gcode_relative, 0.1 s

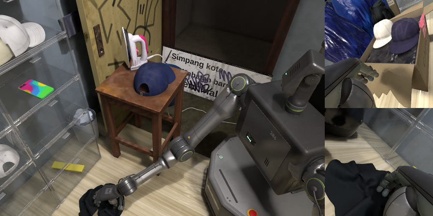R 824 -185 23, 10 -4 -99, 91 -39 11, 70, tips 18 12 148, 25 100 149, 5 98 149, -15 98 145, -32 100 131. L 567 451 337, 0 0 -100, -100 0 0, 114, tips 18 13 147, 25 -124 148, 5 -125 149, -15 -125 145, -33 -123 122. Camera 710 500 1375, -21 -69 -69, -96 28 1

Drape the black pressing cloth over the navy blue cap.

T1 G91 G1 X-0.1 Y0.1 Z-0.5 A0.0 B0.0 C0.0 S50.7
T1 M100 (thumb) -0.1 1.7 0.0
T1 M100 (index) 0.0 -1.2 0.0
T1 M100 (middle) 0.0 -1.5 0.0
T1 M100 (ring) 0.0 -1.6 0.0
T1 M100 (little) -0.2 -1.3 -0.2
